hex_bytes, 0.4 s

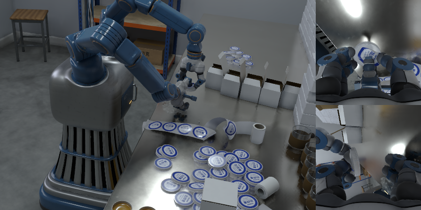R 170 731 1407, 50 41 76, -23 91 -34, 63, tips 0 -45 113, 15 41 114, -15 41 114. L 187 684 1434, 0 100 0, 83 0 -55, 41, tips 0 29 116, 17 -35 118, -16 -36 118. Camera 803, 3 49 87, 100 -6 0

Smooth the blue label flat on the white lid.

84583878C800800800762800800800800800800800800800800800800800800800C4B800800800800800800800800800
